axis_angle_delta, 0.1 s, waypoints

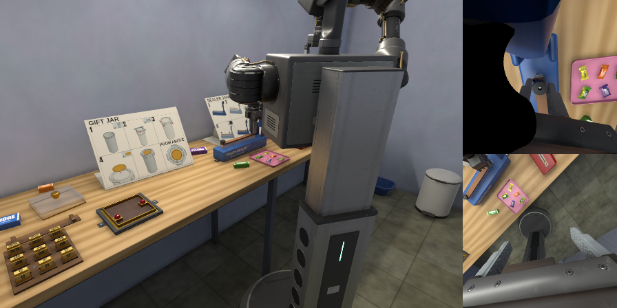R 352 -156 477, 0 0 -100, 0 -100 0, 110. L 627 38 106, 0 0 -100, -98 -18 0, 28. Base. Camera -726 508 563, 89 -23 -39, -24 -97 1

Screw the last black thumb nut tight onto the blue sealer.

right position: 0.0 0.0 0.0
left position: 0.0 -0.1 0.0; rotation: 0.00 0.00 1.00 43.2; gripper: 3.4
base: 0.0 0.0 0.0
